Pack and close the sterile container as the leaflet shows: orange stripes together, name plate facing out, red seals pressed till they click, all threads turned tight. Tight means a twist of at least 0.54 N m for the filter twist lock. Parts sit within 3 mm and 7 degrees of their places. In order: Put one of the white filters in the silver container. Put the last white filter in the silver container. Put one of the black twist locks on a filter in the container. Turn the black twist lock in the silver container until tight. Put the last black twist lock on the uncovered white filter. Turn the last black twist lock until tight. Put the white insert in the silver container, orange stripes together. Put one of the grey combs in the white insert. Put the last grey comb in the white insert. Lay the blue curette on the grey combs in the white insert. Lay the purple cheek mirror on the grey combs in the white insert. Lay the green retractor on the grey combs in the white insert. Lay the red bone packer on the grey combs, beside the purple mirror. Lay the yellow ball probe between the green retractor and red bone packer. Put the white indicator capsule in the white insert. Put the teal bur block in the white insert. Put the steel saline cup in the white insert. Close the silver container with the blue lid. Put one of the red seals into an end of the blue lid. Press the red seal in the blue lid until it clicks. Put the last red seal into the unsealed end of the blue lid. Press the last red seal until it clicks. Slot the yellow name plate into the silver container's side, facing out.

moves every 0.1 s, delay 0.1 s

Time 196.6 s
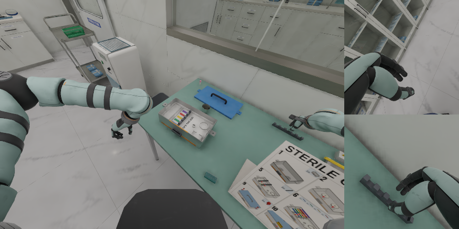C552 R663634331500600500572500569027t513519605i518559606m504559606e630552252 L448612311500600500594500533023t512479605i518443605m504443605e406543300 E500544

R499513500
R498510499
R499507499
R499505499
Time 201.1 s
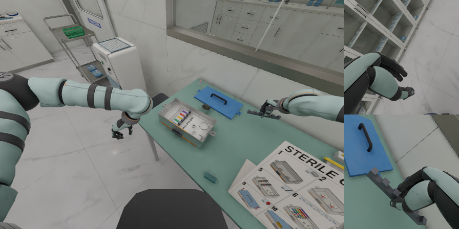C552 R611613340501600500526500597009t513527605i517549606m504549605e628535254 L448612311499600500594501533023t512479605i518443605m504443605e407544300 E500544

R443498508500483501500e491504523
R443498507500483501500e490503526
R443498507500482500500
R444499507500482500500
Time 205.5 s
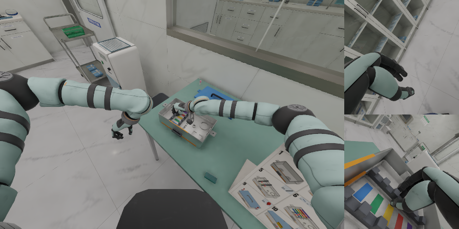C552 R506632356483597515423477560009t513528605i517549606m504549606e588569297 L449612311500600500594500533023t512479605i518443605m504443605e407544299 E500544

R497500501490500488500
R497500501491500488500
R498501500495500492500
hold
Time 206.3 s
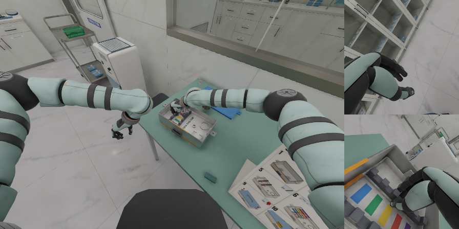C552 R505632357501600502421499561009t513527605i517548605m504548605e578559303 L449612311500600500594500533023t512479605i518443605m504443605e407544300 E500544

hold
hold
hold
hold
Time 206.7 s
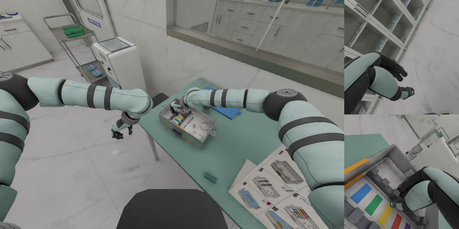C552 R505632357501600502421499561009t513527605i517548605m504548605e578559303 L449612311500600500594500533023t512479605i518443605m504443605e407544299 E500544

hold
Ri500498499m500501500
Rt500502499i500499499
R500501498t500499500i500501500m500500501
Rm500501500
Rt500498500i500502500m500502500
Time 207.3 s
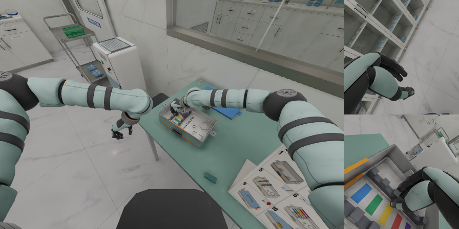C552 R505632357500600502421499561010t513526605i517549605m504548605e578559302 L449612311500600500594500533023t512479605i518443605m504443605e407544299 E500544

Rt500498500i500503500m500503500
Rt500497500i500504500m500505501
Rt500495499i500507500m500510501
Rt500497500m500511502
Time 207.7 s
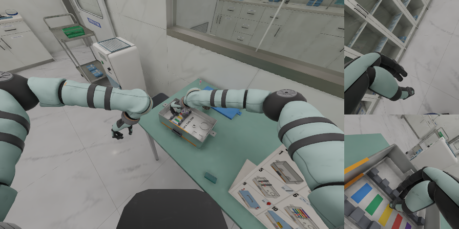C552 R505633357501600502421499561014t513523605i517552605m504549604e578559302 L449612311500600500594500533023t512479605i518443605m504443605e407544299 E500544

Rt500499500
Rm500501500
Rm500498500
hold
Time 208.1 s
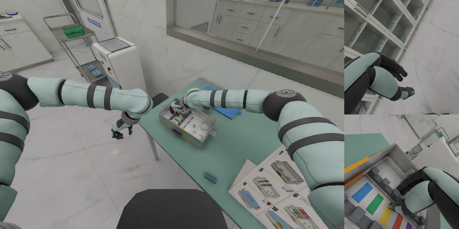C552 R505633356501600502421499561024t512521605i517557605m504559605e578560302 L449612311500600500594500533023t512479605i518443605m504443605e407543299 E500544

R500497499
R500496499
R501493499
R501491498
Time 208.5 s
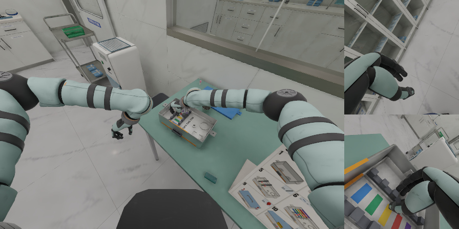C552 R505632357501600502421499561024t512521605i517557605m504557605e578559302 L449612311500600500594500533023t512479605i518443605m504443605e407543299 E500544

R500489498
R500486499
R500489499
R500494498
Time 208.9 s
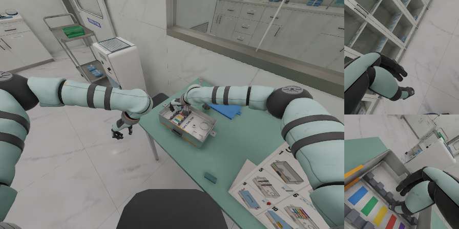C552 R505628357501600502421499561024t512521605i517557605m504557605e579557302 L449612311500600500594500533023t512479605i518443605m504443605e407543299 E500544

hold
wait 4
R501499498
hold
hold
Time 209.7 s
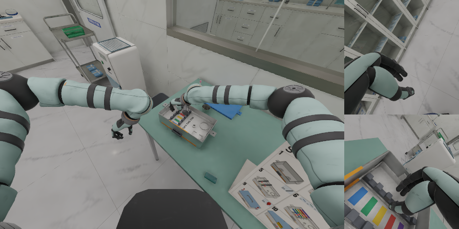C552 R505627356501600502421499561024t512521605i517557605m504557605e579556302 L449612311500600500594500533023t512479605i518443605m504443605e407543299 E500544

R500497499
R500492499
R501486499
R501485498
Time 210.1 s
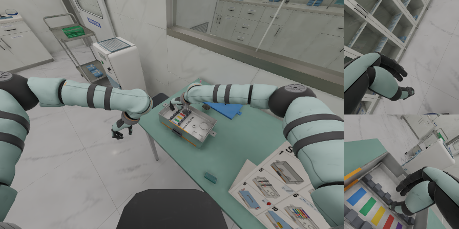C552 R505625356501600502421499561024t512521605i517557605m504557605e580555302 L449612311500600500594500533023t512479605i518443605m504443605e407543299 E500544

R500486498
R500491499
hold
hold
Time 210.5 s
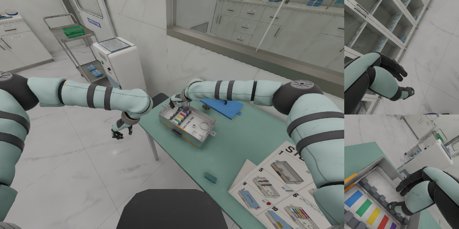C552 R505621356501600502421499561024t512521605i517557605m504557605e581552302 L449612311500600500594500533023t512479605i518443605m504443605e407543299 E500544

hold
Rt500497500i500504501m500497498
Rt500487501i499515502m500486488
Rt500477500i497524500m501479472
Rt501473498i496525497m502484464
Rt500480498i496517497m501496474
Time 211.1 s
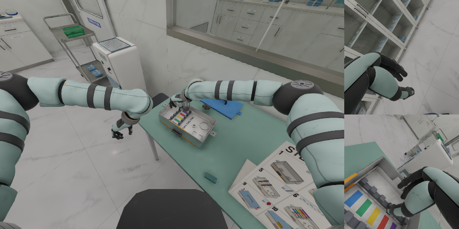C552 R505621356501600502421499561035t512509606i516572607m504542591e581552302 L449612311500600500594500533023t512479605i518443605m504443605e407543299 E500544

Rt500489498m500500488
Ri499503499m500500495
Rm500499496
R500497498
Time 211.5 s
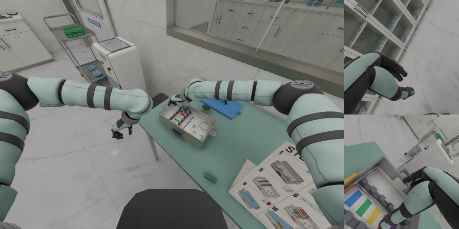C552 R505621356501600502421499561060t513490603i513589604m505537565e581552302 L449612311500600500594500533023t512479605i518443605m504443605e407543299 E500544

R500493498m500500499
R500489499
R500487499
R500488499
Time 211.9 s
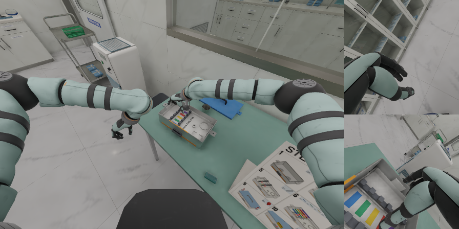C552 R505619356500600502421499561061t513490603i513589604m505536562e581551302 L449612311500600500594500533023t512479605i518443605m504443605e407543299 E500544

R500492499
hold
hold
hold
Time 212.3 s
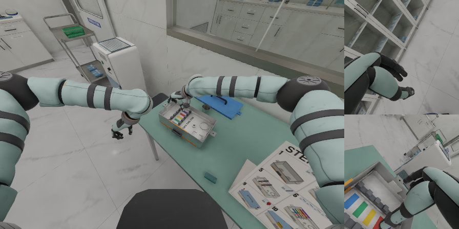C552 R505616356501600502421499561061t513490603i513589604m505536562e581549302 L449612311500600500594500533023t512479605i518443605m504443605e407543299 E500544

R503498500500501500500
R516493506499505500500
R539484516498513500500
R565473525497521500500e532491487
R590463528497528500500e543490479
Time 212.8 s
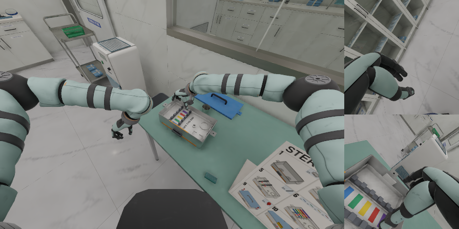C552 R514613360501600500427500569061t513490603i513589604m505536562e586547301 L449612311500600500594500533023t512479605i518443605m504443605e407543299 E500544

R612455524497533500500e549486471
R626447513497536501500e552483461
R631442498497538502500e549481454
R626439483498537502500e542480451
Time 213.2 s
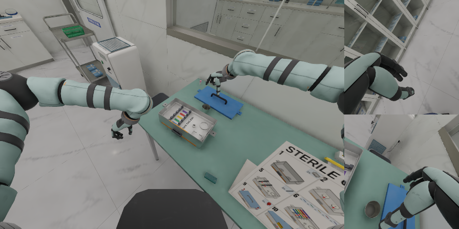C552 R560594370498600496468503595061t513490603i513589604m505536562e608540287 L448612311500600500594500533023t512479605i518443605m504443605e407543299 E500544

R613442471499533501500e534482450
R594449465500528500500e525485455
R570459467500522500500
R543472476500515500500
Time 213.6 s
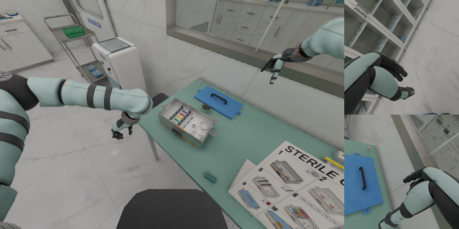C552 R609570359492600497517504598061t513490603i513589604m505536562e623532265 L448612311500600500594500533023t512479605i518443605m504443605e406544300 E500544

R519485488500507500500
R505495496500502499500
hold
hold
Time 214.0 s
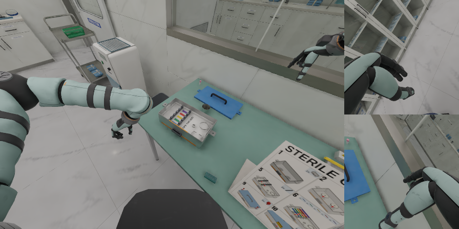C552 R622563353491600499531504595061t513490603i513589604m505536562e626529258 L448612311500600500594500533023t512479605i518443605m504443605e406543300 E500544

hold
hold
hold
R497497499
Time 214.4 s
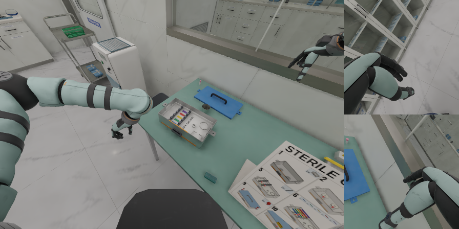C552 R622563352492600499531504595061t513490603i513589604m505536562e626529257 L448612311499600500594501533023t512479605i518443605m504443605e406543300 E500544

hold
hold
hold
R499499498
R501503497499500501500
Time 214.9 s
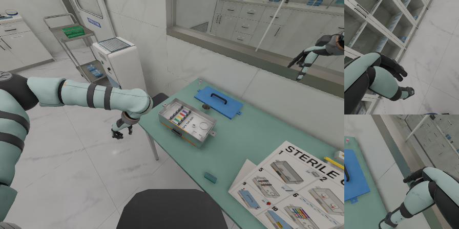C552 R621562353492600498531504595061t513490603i513589604m505536562e626529257 L448612311499600500594501533023t512479605i518443605m504443605e407543299 E500544

R505514494497500503500
R511529488496500505500
R519543481494501507500
R526554473493503509500
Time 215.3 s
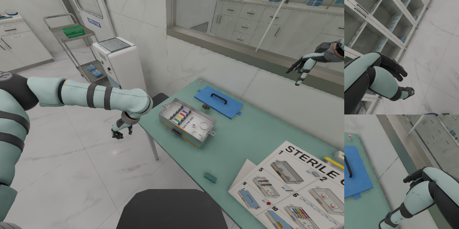C552 R624570350487599495530509595061t513490603i513589604m505536562e627531256 L448612311500600500594500533023t512479605i518443605m504443605e407543299 E500544

R532561464493505510500
R539563455494507510500
R546560447496509507500
R551554440496512504500
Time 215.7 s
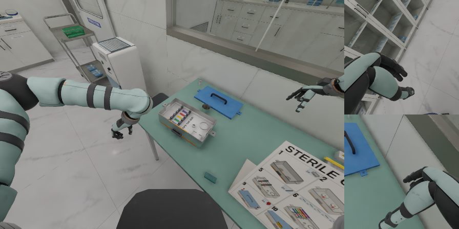C552 R638597334472595486535523591061t513490603i513589604m505536562e630535247 L448612311500600500594500533023t512479605i518443605m504443605e406543299 E500544

R554545434497514500500
R556536432497514495500
R555526432496513492500
R551516436496512490500
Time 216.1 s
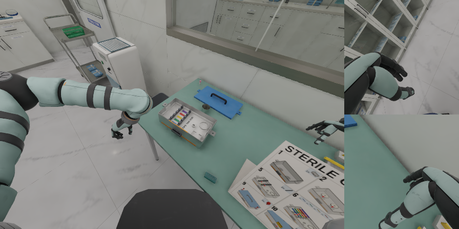C552 R662618307469594488552527581061t513490603i513589604m505536562e631534237 L448612311500600500594500533023t512479605i518443605m504443605e406543300 E500544

R544507443496510489500
R535501453496508490500
R525498466497505492500
R513497480498503495500
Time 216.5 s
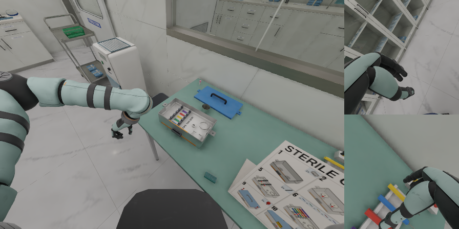C552 R682624282481597487568523570061t513490603i513589604m505536562e631531232 L448612311500600500594500533023t512479605i518443605m504443605e406544300 E500544

R504497492
R500499498
hold
hold
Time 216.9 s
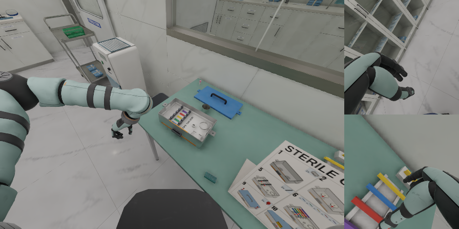C552 R686623277485598485570521568061t513490603i513589604m505536562e631530231 L448612311500600500594501533023t512479605i518443605m504443605e406544300 E500544

R499507499t500502501i500492502
R499516499500500499500t500508501i500486502
R500517499t500512501i500484501
R500515500t500511501i500488500
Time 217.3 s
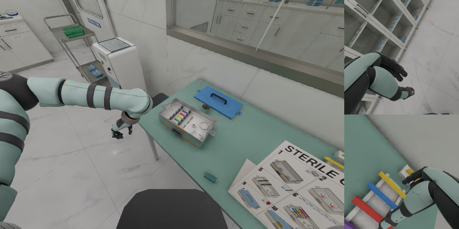C552 R686627277485598485571521568055t513492604i513581605m505536562e632533232 L448612311500600500594500533023t512479605i518443605m504443605e406544300 E500544

R499508500t500509501i500489500
Rt500505499i500488500
Rt500503498i500488500
Rt500506499i500495500
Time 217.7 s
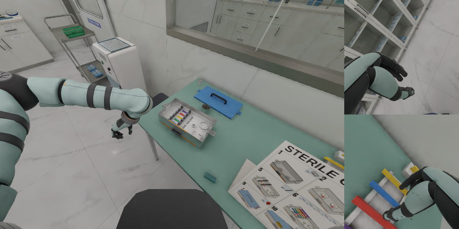C552 R686632277485598485570521568034t513505606i513565605m505536562e632536233 L448612311499600500594501533023t512479605i518443605m504443605e406544300 E500544

Rt500509500i500496500
Rt500511500
Rt500511500
Rt500502499i500495499m500500499
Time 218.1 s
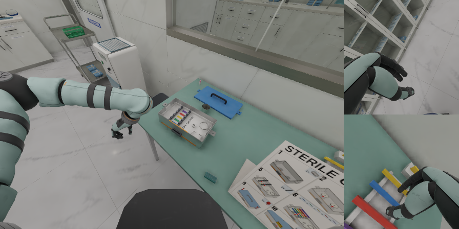C552 R686632277485598485571521568022t513513605i513559606m505536562e632536233 L448612311499600500594501533023t512479605i518443605m504443605e406544300 E500544

Rt500500499m500500498
Rt500503500i499500500m500501500
Rt500504500i500499500m500501500
Rm500500499
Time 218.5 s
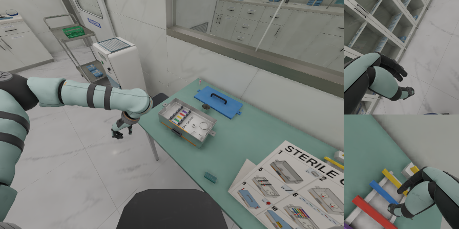C552 R686632277485598485571521568016t513518604i513555605m505536561e632536233 L448612311499600500594501533023t512479605i518443605m504443605e406544300 E500544

Rt500502500i500501500m500500501
hold
hold
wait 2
R499506499501499500500
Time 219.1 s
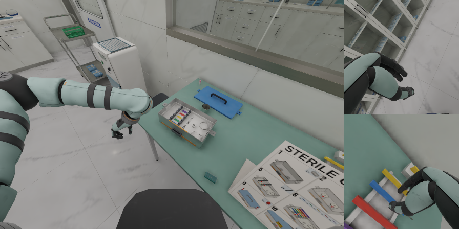C552 R686632277485598485571521568013t513521604i513557605m505537562e632536233 L448612311499600500594501533023t512479605i518443605m504443605e406544300 E500544

R498513500
R499513499
R499509499
R499507499
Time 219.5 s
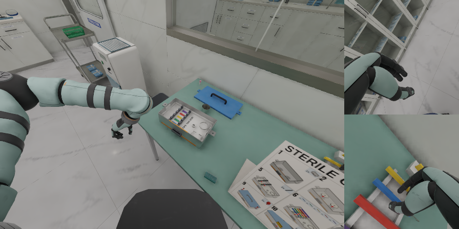C552 R686637277485598486570521569013t513521604i513557605m505537562e633540234 L448612311499600500594501533023t512479605i518443605m504443605e406544300 E500544

R499506499
R499503499
hold
hold
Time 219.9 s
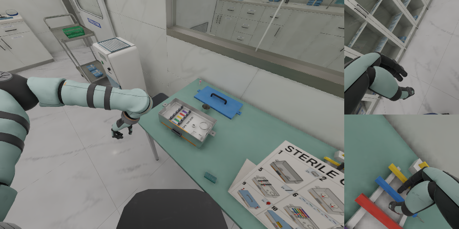C552 R686640277485598486570520569013t513521604i513557605m505537562e633542235 L448612311499600500594501533023t512479605i518443605m504443605e406544300 E500544

Rt500502500i500498500
Rt500504500i500496500
Ri500496500
Rt500504500i501495500
Rt500504500i501495500
Ri500495500
